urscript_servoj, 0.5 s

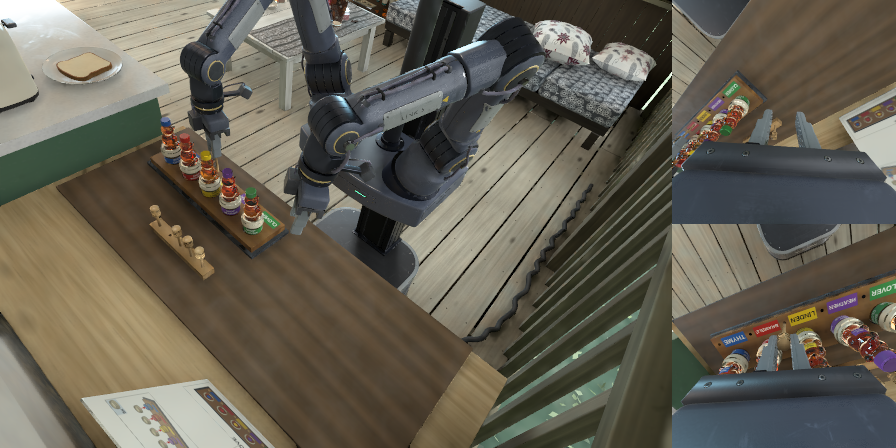R joints -28 25 -31 101 -9 57 20, 449 -219 915, -1 0 -100, 25 97 0, 18. L joints -13 25 3 86 -17 64 -23, 515 127 1000, 15 -14 -98, 70 72 0, 34. Torso joints 448. Base. Camera 888 457 1577, -55 -35 -75, -66 74 13
servoj([-0.4934, 0.4420, -0.5342, 1.7671, -0.1571, 0.9994, 0.3452]) # right
rq_move(214) # right
servoj([-0.2315, 0.4399, 0.0534, 1.5026, -0.2915, 1.1240, -0.4033]) # left
rq_move(177) # left
set_torso([0.448])
set_base([0.000, 0.000, 0.0000])

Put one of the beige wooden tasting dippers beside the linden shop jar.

servoj([-0.4803, 0.4588, -0.5308, 1.7830, -0.1509, 0.9614, 0.3402]) # right
rq_move(228) # right
set_base([0.000, 0.000, -0.0002])
